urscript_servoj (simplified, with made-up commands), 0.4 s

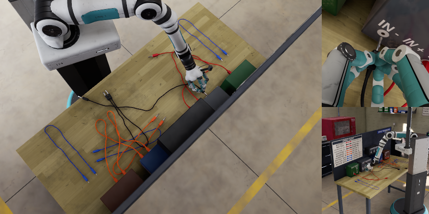R joints -75 77 83 76 -39 81, 374 574 55, 70 24 -67, 11 -97 -23, 6, tips 0 -10 141, 7 -2 139, 5 7 140, -3 13 142, -12 -10 143. Torso joints 932. Base. Camera 759 124 1351, -27 15 -95, 37 93 4
servoj([-1.3063, 1.3399, 1.4477, 1.3187, -0.6824, 1.4166])
rq_move(246)
set_thumb([0.000, -0.010, 0.141])
set_index([0.007, -0.002, 0.139])
set_middle([0.005, 0.007, 0.140])
set_ring([-0.003, 0.013, 0.142])
set_little([-0.012, -0.010, 0.143])
set_torso([0.932])
set_base([0.000, 0.000, 0.0000])

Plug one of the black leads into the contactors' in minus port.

servoj([-1.2871, 1.3454, 1.4251, 1.3208, -0.6648, 1.3937])
rq_move(236)
set_thumb([0.000, 0.006, 0.128])
set_index([-0.016, 0.005, 0.119])
set_middle([-0.010, -0.014, 0.118])
set_ring([0.010, -0.014, 0.117])
set_little([0.017, 0.007, 0.117])
set_base([0.000, 0.000, -0.0003])
